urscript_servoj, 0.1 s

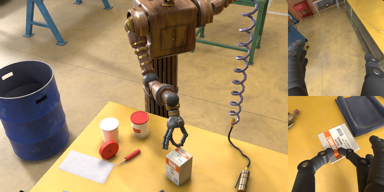R joints 39 -2 73 -7 -72 89, 797 -236 217, 64 -8 -76, 0 -99 10, 8, tips 0 -15 144, 23 78 145, 0 11 146, -23 77 145. L joints 37 106 112 -115 89 -57, 455 634 714, 60 62 -50, 53 -78 -33, 126, tips 0 76 145, 23 -74 147, 0 -74 147, -23 -74 147. Torso joints 922. Camera 1876 -724 1493, -75 22 -63, 31 95 -4
servoj([0.6765, -0.0404, 1.2811, -0.1283, -1.2580, 1.5452]) # right
rq_move(239) # right
set_thumb([0.000, -0.015, 0.144]) # right
set_index([0.023, 0.078, 0.145]) # right
set_middle([0.000, 0.011, 0.146]) # right
set_ring([-0.023, 0.077, 0.145]) # right
servoj([0.6507, 1.8482, 1.9494, -2.0144, 1.5485, -0.9912]) # left
rq_move(0) # left
set_thumb([0.000, 0.076, 0.145]) # left
set_index([0.023, -0.074, 0.147]) # left
set_middle([0.000, -0.074, 0.147]) # left
set_ring([-0.023, -0.074, 0.147]) # left
set_torso([0.922])

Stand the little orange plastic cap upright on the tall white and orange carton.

servoj([0.6684, -0.0382, 1.2498, -0.1282, -1.2154, 1.5493]) # right
rq_move(255) # right
set_thumb([0.000, -0.007, 0.141]) # right
set_middle([0.000, -0.001, 0.141]) # right
servoj([0.6691, 1.8279, 1.9516, -2.0267, 1.5685, -1.0029]) # left
